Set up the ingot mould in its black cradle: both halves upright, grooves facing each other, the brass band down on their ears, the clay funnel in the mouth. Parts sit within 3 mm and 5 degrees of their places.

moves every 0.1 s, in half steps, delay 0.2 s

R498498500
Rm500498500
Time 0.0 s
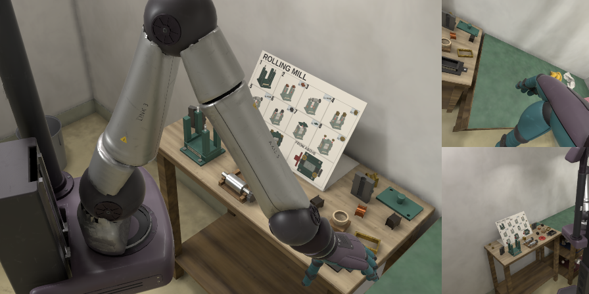C541 R549697389500600500596500529096t515488623i521606624m504606625r487607622l472604602e481574405

Ri498500500m500481499r500489501l500498501
Ri496500500m500456485r500458494l502476507
R498500498i495500500m502445462r502437467l506446496
Rm502460457r503450448l507440468
Ri498500500m502483470l505463455
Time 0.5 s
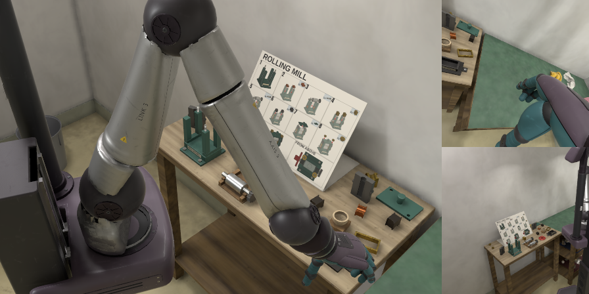C541 R549697389500600500596500529085t515488623i518605624m504571617r487576620l473588608e481574405

Rl501489465
Rm500499494l500500486
Rm500500495r500501495l500501494
B501502505
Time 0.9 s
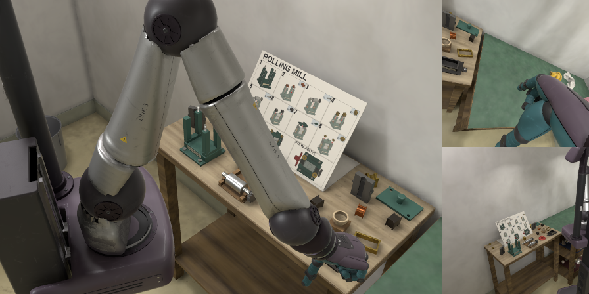C541 R549697389500600500596500529072t515488623i515605624m506543579r490539571l478538564e481574405

Rr500500498 B505507516
Rr500500499 B509515532
B514523548
B517529561
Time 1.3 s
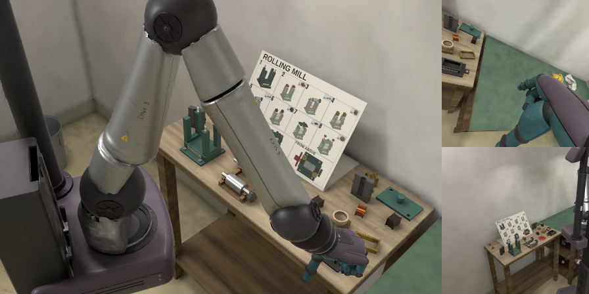C541 R550697393500600500595500532072t515488623i515605624m506543574r490540567l479539560e481574407

B519533570
B519535574
B519535574
B518533569
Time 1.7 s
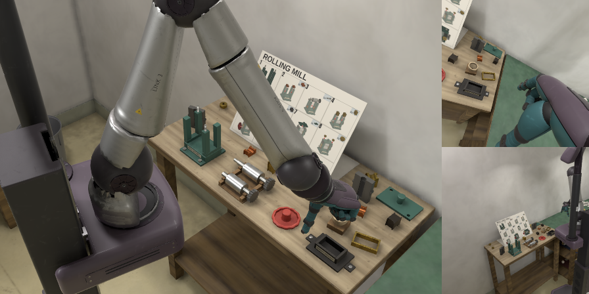C541 R552697428500600500588500548072t515488623i515606624m506543574r490540566l479539560e482574427

B516529561
B513523550
B510515535
B505507518
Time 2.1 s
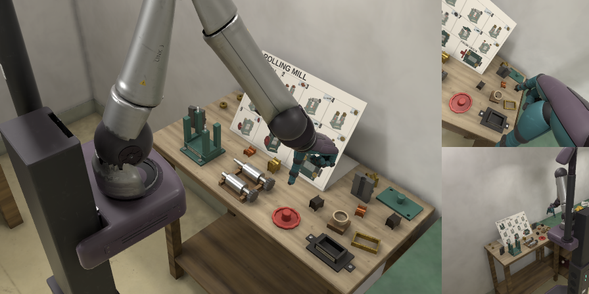C541 R547697465500600500577500564072t515488623i515606624m506543574r490540566l479539560e478574451

hold
hold
hold
hold
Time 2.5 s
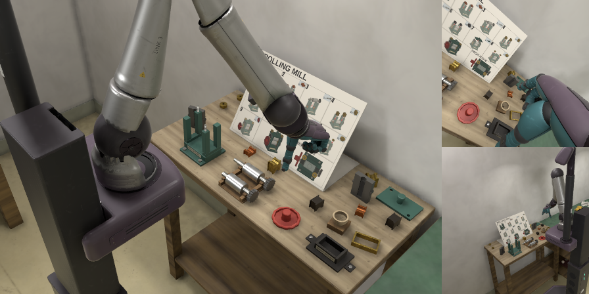C541 R545697474500600500574500567072t515488623i515606624m506543574r490540566l479539560e476574459

R488504519500498500500t500502501i500498501
R479510536500492500500t500512501i500489501
R464520567500480500500t500512501i500488501
R454526591500468500500t500511501i500491500
